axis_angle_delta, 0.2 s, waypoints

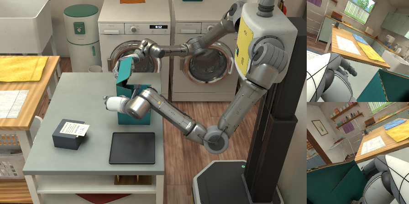R 687 -101 155, 13 87 -47, 99 -15 0, 29, tips 15 25 133, 26 70 135, 7 71 135, -11 71 131. L 704 100 161, -1 -88 -47, -100 1 0, 60, tips 10 1 134, 16 -104 135, 7 -47 80, -11 -44 71. Base. Camera 565 1401 1084, -2 -81 -59, -100 2 0

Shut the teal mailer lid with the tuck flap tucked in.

right position: -0.2 -0.7 0.1; rotation: -0.01 0.01 1.00 3.0; gripper: 5.4; thumb: -0.3 -1.7 0.1; index: -0.1 1.2 0.0; middle: -0.1 1.1 0.1; ring: 0.0 1.2 0.1
left position: 0.1 0.0 -0.1; gripper: 6.0; thumb: 0.0 -0.1 0.0; index: 0.0 0.0 0.0; middle: 0.0 0.0 0.0; ring: 0.0 0.0 -0.1
base: 0.0 0.0 0.0
